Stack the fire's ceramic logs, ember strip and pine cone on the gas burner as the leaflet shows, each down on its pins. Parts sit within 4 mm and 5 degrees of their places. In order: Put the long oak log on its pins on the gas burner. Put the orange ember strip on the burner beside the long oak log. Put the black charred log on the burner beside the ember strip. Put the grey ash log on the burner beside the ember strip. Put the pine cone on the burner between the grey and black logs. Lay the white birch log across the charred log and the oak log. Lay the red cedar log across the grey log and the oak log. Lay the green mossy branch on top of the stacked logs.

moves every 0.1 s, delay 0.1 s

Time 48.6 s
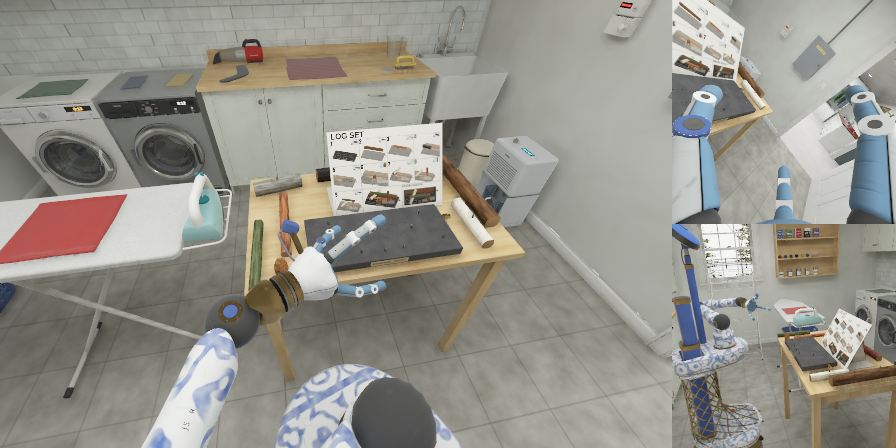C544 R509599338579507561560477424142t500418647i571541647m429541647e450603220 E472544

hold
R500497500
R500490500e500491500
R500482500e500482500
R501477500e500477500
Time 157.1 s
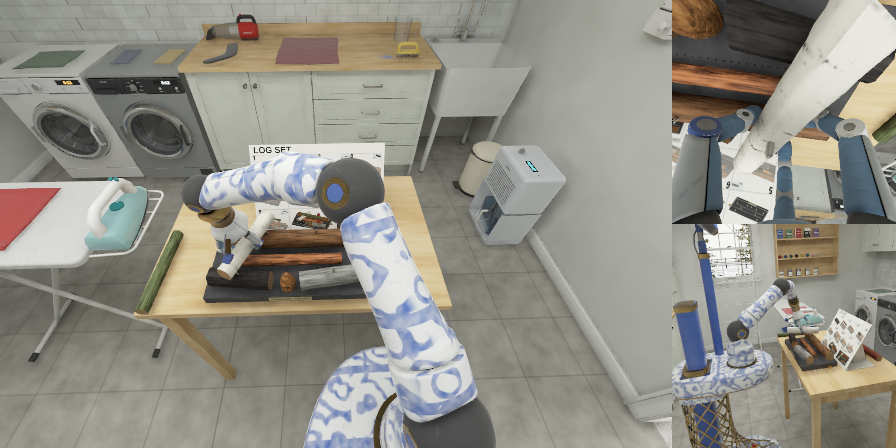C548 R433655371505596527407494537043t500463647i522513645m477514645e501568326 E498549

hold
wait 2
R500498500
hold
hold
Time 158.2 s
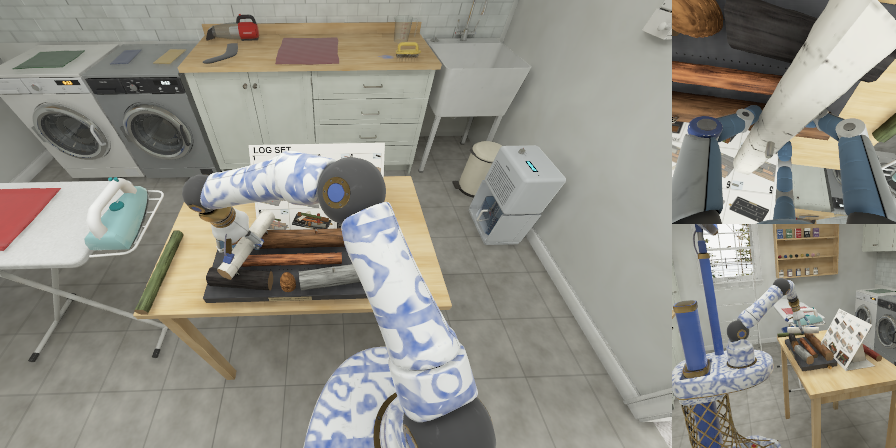C548 R433655371505596526407494537043t500463647i522513645m477514645e502568326 E498549

R502506500
R502506499500500499500
R501507499
R500507499
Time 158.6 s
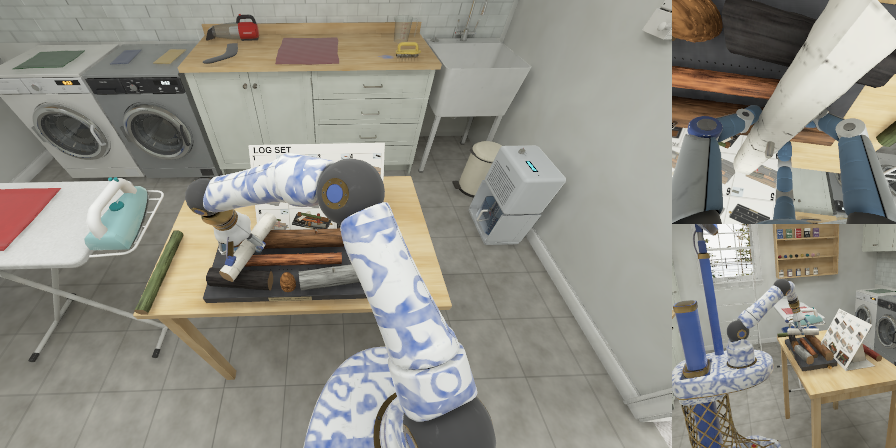C548 R434659371506596526407495537043t500463647i522513645m477514645e501569327 E498549

R500506500
R501506500
R501506500
R501505499
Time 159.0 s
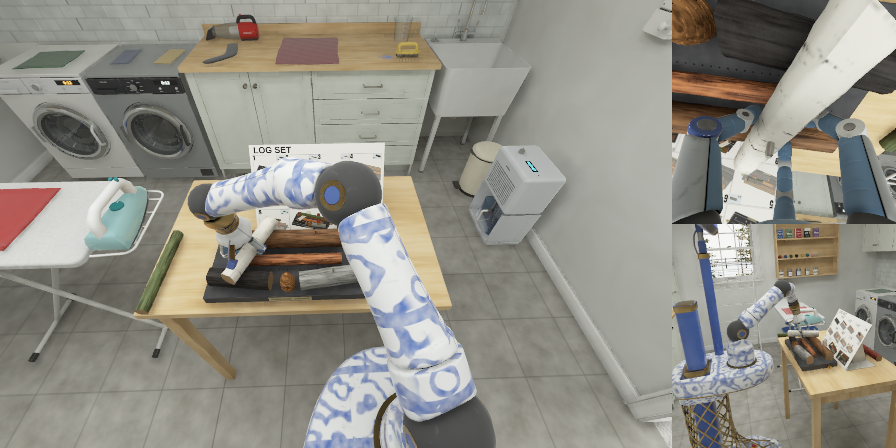C548 R434662371505596526407495537043t500463647i522513645m477514645e501570327 E498549

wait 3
R500500500t500515495i500492498m503494498
Rt500505499i500497500m500497500
R501500500t500499500i501500500m499500500
Rt500499500i501500500m498500500
Rt500498500i502501500m498500500
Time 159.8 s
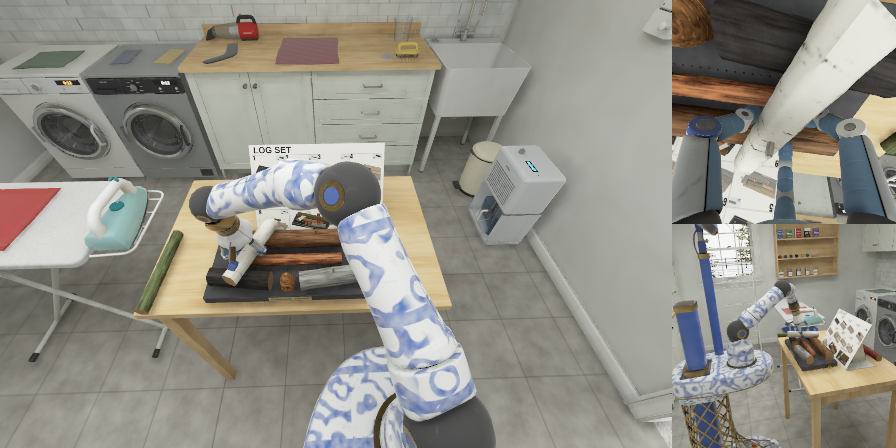C548 R434663371505596526407495537046t500461647i522514645m477516645e501570327 E498549

Rt500498500i503501500m497500500
Rt500495500i508503501m492503501
Rt500494500i514506501m486506501
Rt500497499i511505501m487506501
Rt500501500m493503501
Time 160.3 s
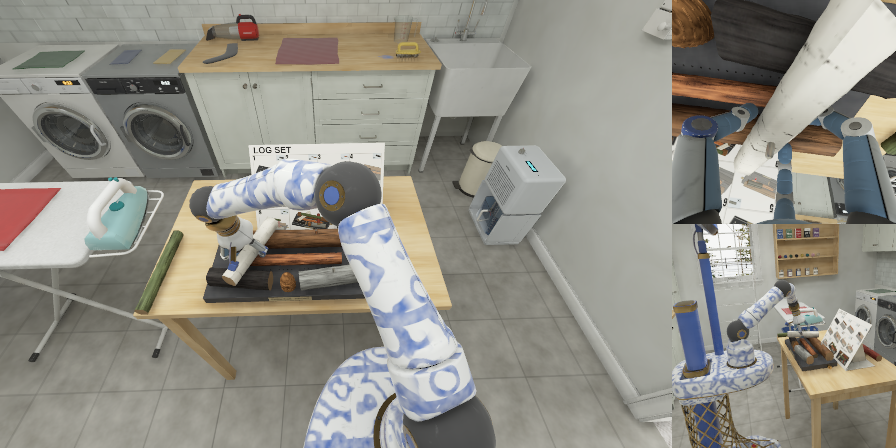C548 R434663371506596526407495537063t500456647i532519646m467520646e501570327 E498549

Rt500502500
hold
hold
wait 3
R501494500
